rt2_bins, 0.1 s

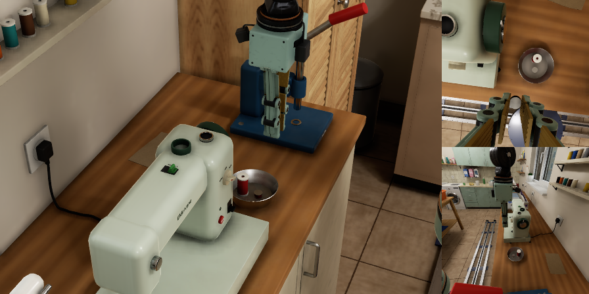R 493 252 276, 0 0 -100, -1 -100 0, 19. Base. Camera 72 1472 1165, 33 -73 -59, -91 -41 0

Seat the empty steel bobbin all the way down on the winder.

0 138 138 141 128 128 128 255 128 128 128
